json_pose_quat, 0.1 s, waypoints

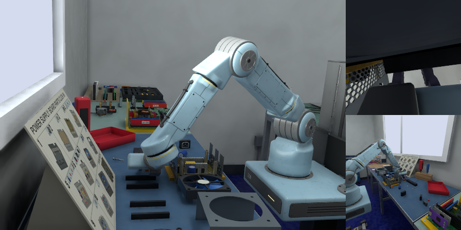R 564 58 17, 0 -81 -59, 100 0 0, 29. Base. Camera 693 1067 411, -18 -96 -21, -98 17 6
{"arm": {"position": [0.564, 0.058, 0.017], "rotation": [0.321, 0.631, 0.629, -0.322], "gripper": 0.029}, "base": [0.000, 0.000, 0.000]}

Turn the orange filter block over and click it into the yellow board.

{"arm": {"position": [0.561, 0.057, 0.018], "rotation": [0.302, 0.639, 0.638, -0.306]}}
